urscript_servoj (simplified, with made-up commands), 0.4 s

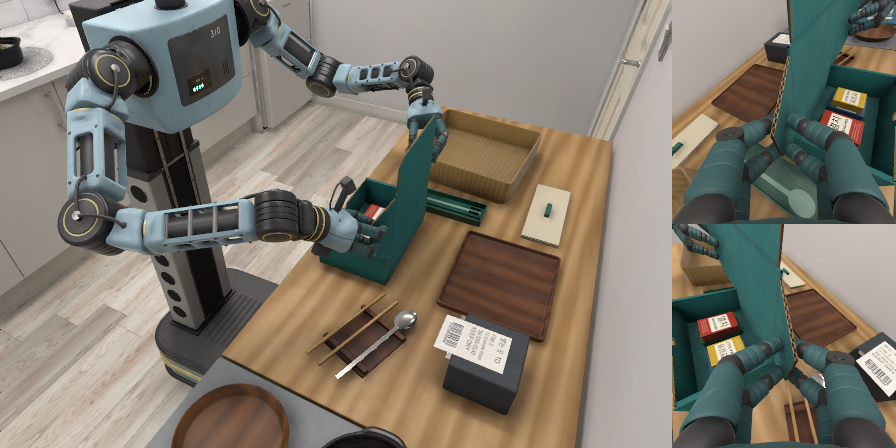R joints 35 47 -32 93 -92 52 -137, 601 -178 165, 50 68 -54, 84 -52 13, 0, tips 19 -7 130, 19 7 130, -19 7 131, -19 -6 131. L joints 33 30 -19 88 -105 66 -141, 612 144 165, 45 -71 -54, -88 -46 -12, 0, tips 19 8 130, 19 -6 130, -19 -7 130, -19 7 130. Torso joints 750. Base. Camera 810 -779 730, -33 69 -65, 90 43 0
right: servoj([0.6127, 0.8280, -0.5602, 1.6227, -1.6009, 0.9098, -2.3906])
right: rq_move(255)
right: set_thumb([0.019, -0.007, 0.130])
right: set_index([0.019, 0.007, 0.130])
right: set_middle([-0.019, 0.007, 0.131])
right: set_ring([-0.019, -0.006, 0.131])
left: servoj([0.5719, 0.5269, -0.3293, 1.5365, -1.8254, 1.1543, -2.4663])
left: rq_move(255)
left: set_thumb([0.019, 0.008, 0.130])
left: set_index([0.019, -0.006, 0.130])
left: set_middle([-0.019, -0.007, 0.130])
left: set_ring([-0.019, 0.007, 0.130])
set_torso([0.750])
set_base([0.000, 0.000, 0.0000])

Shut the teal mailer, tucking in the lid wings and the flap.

right: servoj([0.4138, 0.9082, -0.5554, 1.9432, -2.0806, 0.6831, -1.6559])
right: set_thumb([0.019, 0.004, 0.125])
right: set_index([0.019, -0.008, 0.122])
right: set_middle([-0.019, -0.012, 0.121])
right: set_ring([-0.019, 0.012, 0.121])
left: servoj([0.3145, 0.5103, -0.2853, 1.8715, -2.1729, 0.9748, -1.9418])
left: set_thumb([0.019, -0.003, 0.125])
left: set_index([0.019, 0.011, 0.121])
left: set_middle([-0.019, 0.010, 0.121])
left: set_ring([-0.019, -0.009, 0.122])
set_base([0.000, 0.000, -0.0001])
